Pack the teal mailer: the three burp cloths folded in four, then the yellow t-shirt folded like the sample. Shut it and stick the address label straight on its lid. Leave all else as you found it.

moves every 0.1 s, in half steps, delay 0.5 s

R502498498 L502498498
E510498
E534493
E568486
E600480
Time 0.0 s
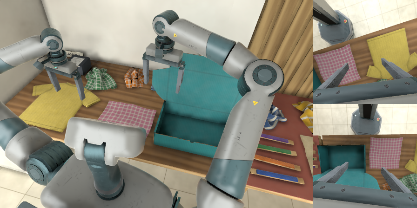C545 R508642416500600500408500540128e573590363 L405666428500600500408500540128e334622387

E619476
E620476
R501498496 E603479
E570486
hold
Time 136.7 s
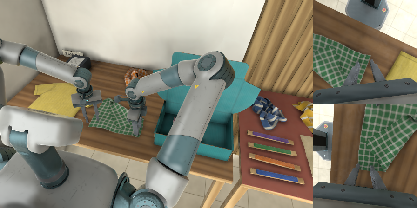C545 R482708411500600500524500597043e545594378 L423707425499600500403499476043e346605420

L501498498500548500500
L502498500500548500500
L500498500500546500500
L500500500500546500500
L500500498500546500500e501508504
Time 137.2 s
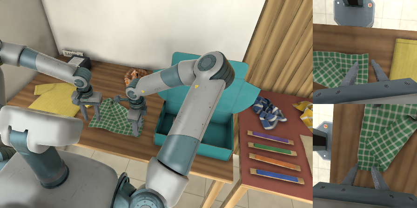C545 R482708411500600500524500597050e545594378 L423707425499600500401500510050e345607420

R501500498 L501500498500548500500
L501500498500548500500
L501500498500548500500
L500500498500548500500
L500498498500546500500
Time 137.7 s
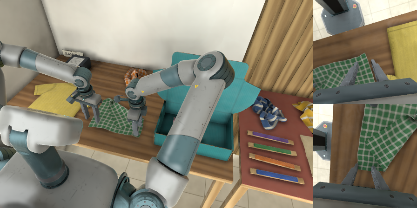C545 R482708411500600500524500597050e545594378 L423707425499600500411500546050e344610421

L500498498500546500500
L500500498500546500500e500506502
R500500498 L500500498500548500500
L501500498500548500500
L501500498500548500500
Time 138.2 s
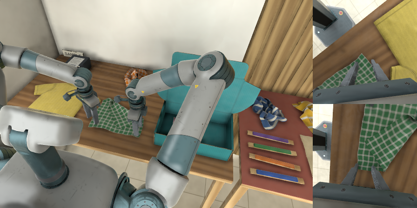C545 R482709411500600500524500597050e545594378 L423707425499600500431500572050e344612422

L500500498500548500500
L500500498500546500500
L501498498500546500500
L501500498500546500500e501508504
L501500498500548500500
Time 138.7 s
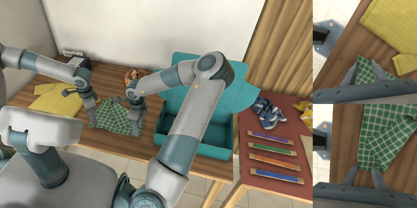C545 R482709411500600500524500597050e545594378 L423707425499600500459500591050e343613422

R501500498 L500500498500548500500
L500500498500548500500
L500500498500546500500
R500500500 L501504498500536500500
R500502498 L501508498500524500500
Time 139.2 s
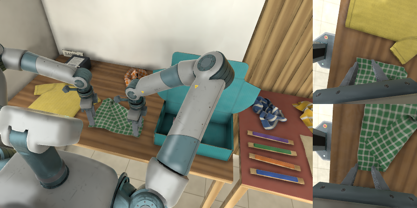C545 R482709411500600500524500597050e545594378 L423708425499600500492500600050e343615422

L501508498
hold
hold
hold
R502500500 L500500498
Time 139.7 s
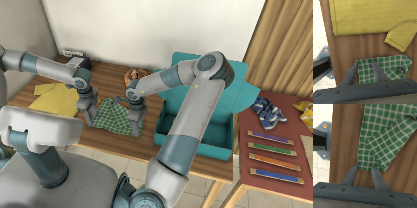C545 R482709411500600500524500597050e545594379 L423709425499600500522501598050e342618423

R502508500 L500508498
R502516500 L500516498
R500518498 L500518498
R500514498 L500514500
R501512496 L500510498
hold
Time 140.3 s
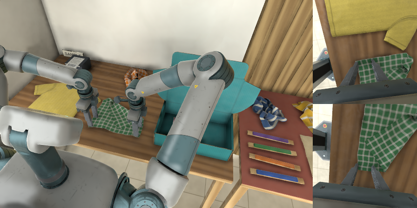C545 R482710411500600500524500597050e545595379 L423710425499600500524501597050e343618423

R501510498 L500508498
R501508498 L500506498
R501506498500502500500
R501506498500502500494 L500504498500500500494
hold
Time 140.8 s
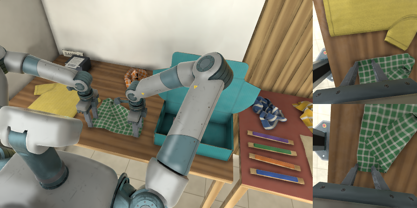C545 R482711411500600500524500597050e545596380 L423711425500600500524500597050e343620424

hold
hold
L500506498
hold
L500504498
hold
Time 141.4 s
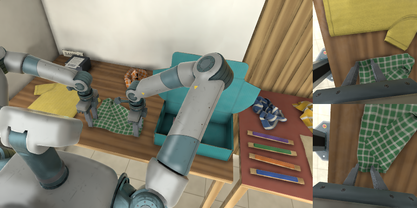C545 R482711411500600500524500597044e545596380 L423711425500600500524500597044e342620424

hold
L500506498
hold
hold
L500504498
hold
L500506498
hold
hold
L500504498
hold
L500506498
hold
hold
hold
L500504498
hold
L500506498
hold
hold
hold
L500504498
hold
L500506498
hold
hold
hold
hold
R500508498 L500504498
hold
R501506498 L500506498
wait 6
L500504498
hold
L500506498
hold
hold
R500508498500500500494 L500506498498500500494
hold
R501506498500500500497
L500504498500500500497
L500506498
hold
R501506498500500500496 L500506498498500500496
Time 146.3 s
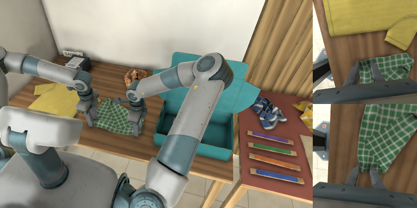C545 R482711411500600500524500597038e545596380 L423711425500600500524500597038e342620424

hold
hold
hold
R501508498
hold
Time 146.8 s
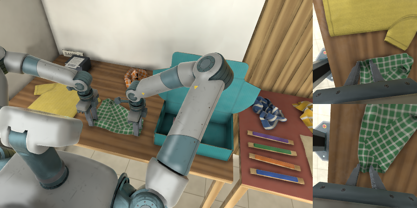C545 R482711411500600500524500597032e545596380 L423711425500600500524500597031e342620424

R501506498
hold
hold
hold
hold
hold
hold
R501508498
hold
R501506498
hold
hold
hold
hold
hold
hold
R501508498
hold
R501506498
hold
hold
hold
hold
hold
hold
hold
R501508498
hold
R501506498
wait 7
R501508498
hold
R501506498
hold
hold
hold
hold
hold
R501508498500500500493 L500506498500500500494
R501506498
hold
hold
hold
hold
hold
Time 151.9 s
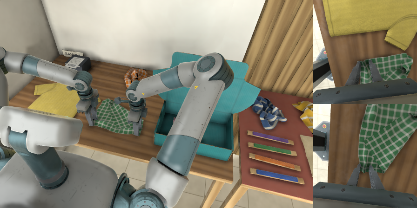C545 R482711411500600500524500597025e545596380 L424711426500600500524500597025e342620424

hold
hold
R501508498 L499504496
L499506496
R501506498
hold
hold
hold
hold
hold
hold
hold
hold
hold
hold
hold
hold
R501508498
hold
R501506498
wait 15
R501508498
hold
R501506498
hold
hold
hold
hold
hold
R501506498500500500494 L499504496499500502494
hold
L500506498
L500506498500500500497
hold
hold
hold
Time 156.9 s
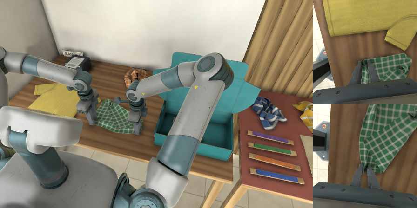C545 R482711411500600500524500597019e545596380 L423711425500600500524500597019e343620424

R501508498
hold
R501506498 L500506498498500500503
R501506498500500500494 L500506498498500500496
hold
R501506498500500500497
hold
R501506498500500500497 L499506496500500500495
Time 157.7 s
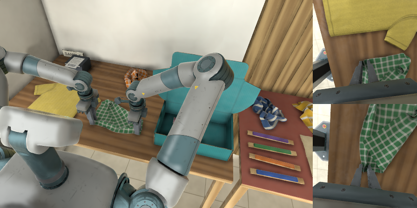C545 R482711411500600501524500597019e545596380 L424711425500600500524500597017e342620424

hold
R501508498500500500495 L499504496500500500495
R501506498
L500506498
hold
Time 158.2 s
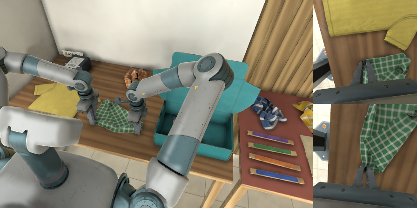C545 R482711411500600501524499597007e545596380 L424711426500600500524500597007e342620424

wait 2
R500486498501500498500 L498484500502500501500
R498464500503500497500 L497462503504500501500
R495444503506500499500 L497444505506500499500
R495436505508498498500 L497436505508500498500
R498438507508498498500 L498438509508500498500
R500440508508500498500 L500440510508498498500
R501440512506500499500e498470476 L503440514506498499500e496466484
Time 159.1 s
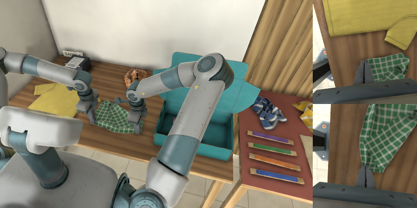C545 R482711411500600501524499597002e545595379 L423711426500600500524500597002e342619423

R503440512506500499500 L503438514508500498500
R503438514508500498500 L506438515508500498500
R504438516508500498500 L506438517508500498500
R507438519508500498500 L507438519506500499500
R508440523508500498500 L507438521508500500500
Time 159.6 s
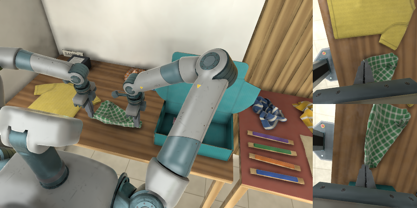C545 R481698413502600506524494597002e545588373 L423698428501600506524494597002e339613420

R508440525508500498500 L508440523508500500500
R506440525508500498500e496480483 L508440525508500498500
R506440525508500498500 L506440525508500498500
R506442525508500498500 L506442525508500498500e505474488
R507444527 L507442527
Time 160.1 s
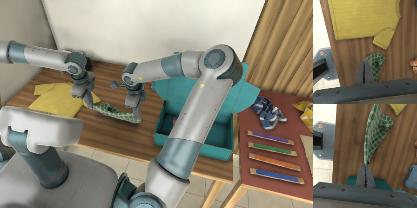C545 R482685417503599511524489597002e546582368 L424685432502599510524489597002e339606417

R509444527506500499500 L509444529506500499500
R510444531506500499500 L510444531506500499500
R510444531 L510444533506500499500
R508444533506500499500 L508444533506500499500
R509444535506500499500 L511446534506500499500
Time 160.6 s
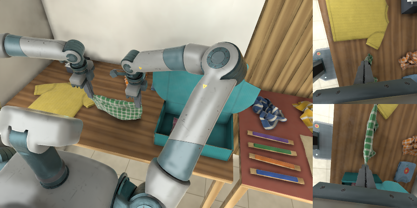C545 R483673423504599516523483596002e545578364 L425673437503599516524484596002e339601414

R509448537506500499500e486492501 L511448536506500499500e518482498
R510452539506500499500 L511452536506500499500e520482499
R511460538506500499500 L511458538506500499500e521486501
R512466540506500499500 L510464541506500499500e522492505
R510472543 L510472543e524496506
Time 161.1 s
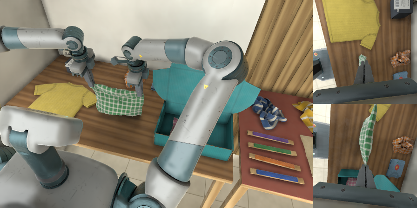C545 R485662430505598519523480595002e545577362 L427661444504598519523481595002e341598413

R511476545 L511476545
R511478547 L511480547504500499500
R514480548504500499500 L514480548
R514482550 L514482550
R515486552 L515484552
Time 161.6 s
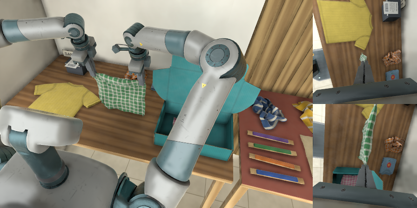C545 R487653438506597523523477594002e542576363 L429652453505597522523477595002e345595413

R516488556 L516488556
R513492554 L515492554504500501500
R510496539502500500500 L510496539
hold
hold
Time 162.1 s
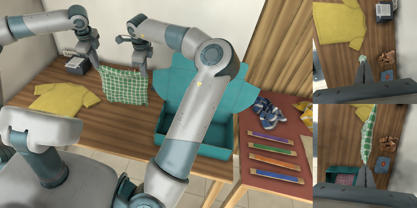C545 R490649449506597524523475594002e540578367 L432649463506597523523476594002e351595415

hold
hold
hold
hold
R501498498
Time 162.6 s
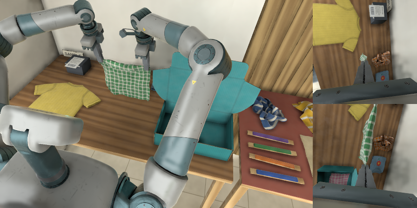C545 R492648458506597524523475594002e538581371 L434648472505597525523475594002e355596417

hold
hold
hold
hold
hold
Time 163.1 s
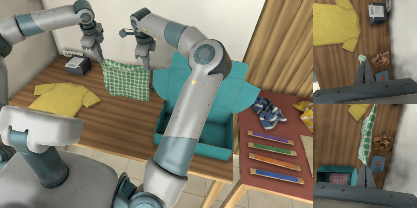C545 R492648457506597525523475594002e538581371 L434648472505597525523475594002e355596417

hold
hold
hold
hold
hold
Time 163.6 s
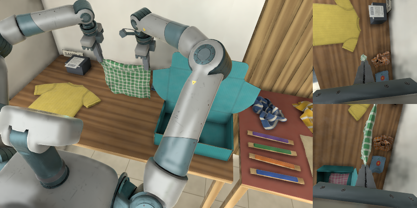C545 R492647457506597525523475594002e538581371 L434648472505597525523475594002e355596417

hold
hold
hold
hold
hold
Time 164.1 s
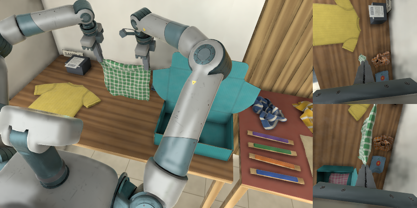C545 R492647457506597525523475594002e538581371 L434648472505597525523475594002e355596417

hold
hold
hold
hold
hold
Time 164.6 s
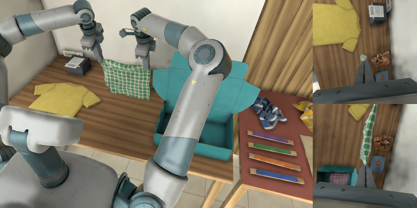C545 R492648457506597525523475594002e538581371 L434648472505597525523475594002e355596417

hold
hold
hold
hold
R501512496e497502503 L500512498500500498500e500504502
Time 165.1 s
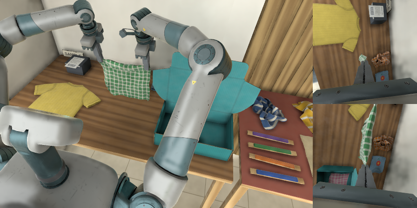C545 R492648457506597525523475594002e538581371 L434648472505597525523475594002e355596417

R501526496e501504504 L499526496
R501536494502502500500e505508505 L498536492
R500534492 L498534490
R499532488 L497532486
R498528484 L496528483
R497526478 L496526476
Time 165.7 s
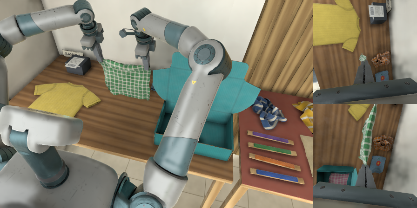C545 R492649457506597525523475594002e538581371 L434649472506597525523475594002e355596417

R495524472 L493524473
R495522470 L495522470
R494522468 L494522468
R494524467 L494524468
R492528467 L492526467
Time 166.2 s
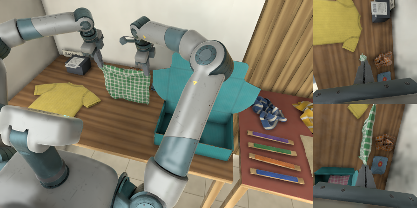C545 R492656455507597525523474594002e540582371 L433656469506597525523474594002e352599418

R492530467 L492530467
R492532467 L493530465
R491532465e503500497 L493532465e485508498
R493532463e503498497 L493532465
R493532463e503498497 L491532463
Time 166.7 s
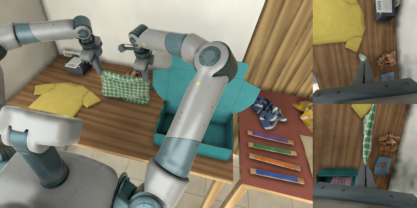C545 R490661450507596526524474594002e542582369 L432661464506597525523474594002e348601418

R493532463e504502499 L491532463
R491534463e504504501 L491534463
R491534463498500500500e502504501 L491534463498500500500
R491534463 L492534461
R492534461 L492534461
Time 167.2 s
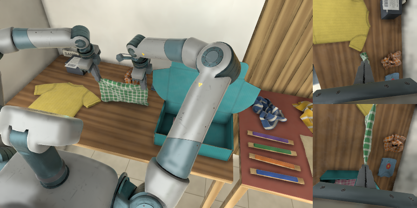C545 R489668443507596525523474594002e543581368 L430668457506597525523474594002e344602417

R492534461498500500500 L492534461498500500500
R492534461 L492534461
R493534463 L492534461498500500500
R490534461498500500500 L490534461
R490534461496500501500 L490532461496500501500
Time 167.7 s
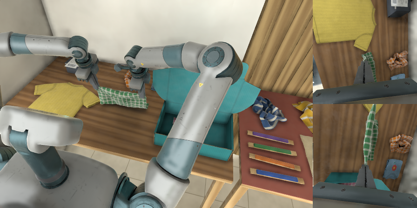C545 R487676436507597525523474594002e544581368 L428676450506597524523475594002e341604417

R490534461494500501500 L491532463494500501500
R491534463492500502500e498510511 L493534463492500502500
R493536463493500504500e498510511 L493536463492500502500e499512504
R493536463493500504500e497510513 L493536463492500502500
R493534463494500501500e499512515 L491532463494500501500
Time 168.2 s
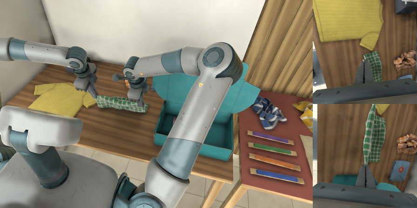C545 R485683428506597524524475594002e544581368 L426683442506597523523476594002e339607417

R491534463494500501500e498514515 L493532463494500501500
R491534465494500501500 L493534463494500501500
R491534465492500502500 L493534463492500502500
R491532465492500502500 L491532463492500502500
R492530461490500502500 L491530463490500502500
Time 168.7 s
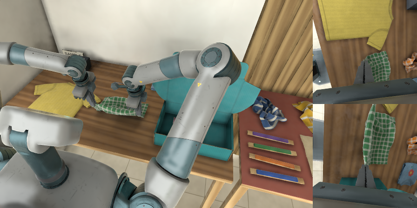C545 R483691420505598519524481595002e543583370 L425691435505598518523481595002e338609418

R492528459490500502500 L490528461490500502500
R491526457488500503500 L492526459488500503500
R490526459488500503500 L492526459488500503500
R492528467488500503500 L493526465488500503500
R494530475488500503500e501524520 L496528474488500503500
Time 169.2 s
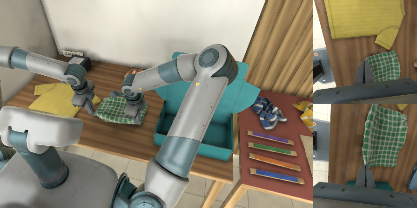C545 R481698413504599514524485596002e543586373 L423698427503599514523486596002e338613419

R499536488488500503500e502532524 L497536488488500503500
R502538501488500503500e504536526 L500538502488500503500
R503530505 L501530506
hold
hold
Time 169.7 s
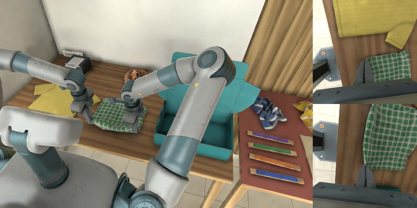C545 R479705406502600506524494597002e543590376 L421704420502600506524494597002e338616421

R500498498
hold
hold
hold
hold
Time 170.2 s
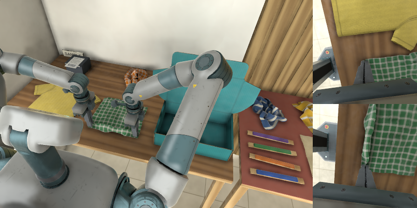C545 R479711406500600500524500597002e543594379 L421711420500600499524501597002e339620423

L502498500
hold
hold
L501498498
hold
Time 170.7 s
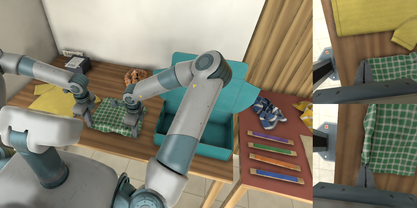C545 R479711406501600500524500597002e543594379 L421710420500600500524500597002e339620423

hold
R501500498 L501500498
R501504498 L501504498
R501506498 L501508498
R500506498
R499504496500500500510 L499504496500500500510
R498504492500500500507 L498504492500500500507
R499504488500500500505 L497502488500500500513
R498502484 L497502486
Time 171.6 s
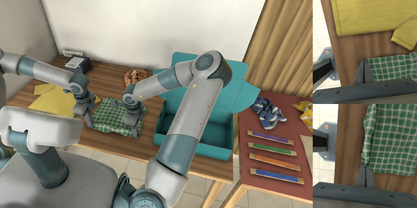C545 R479711406501600500524500597002e543594379 L421711420500600500524500597002e340620423

R498502482500500500509 L496502484500500500514
R498502482 L496502483
R496502483500500500509 L496502483498500500509
R496502484 L496502484
R496502484500500500509 L496500484498500500508
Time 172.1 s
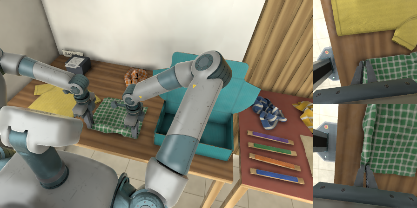C545 R479711405500600500525500597017e543594379 L421711419500600500524500597012e340620423

R498502484 L496500484500500500500
R498502482500498500508 L496502484500500500509
R498502482 L496500484
R499502486 L497500486
R500502490
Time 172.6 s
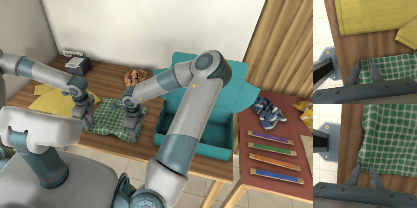C545 R478711402500600500525499597044e543593379 L421711416500600500524500597043e339620423

hold
hold
hold
R501494496 L499492496
R501484494498500500503 L499484496500500500503
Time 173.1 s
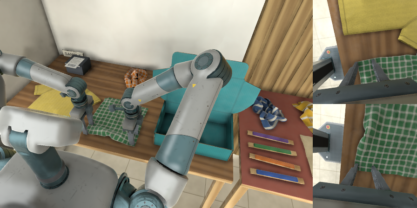C545 R478711400500600500524499597051e542593379 L420711414500600500524500597052e339620422

R501476496 L499476496
R502474500 L502474500
R505476513 L505476513
R508478533 L510478533
R513480561 L517480562500500502500
R517482578e507518511 L523482579e521498509
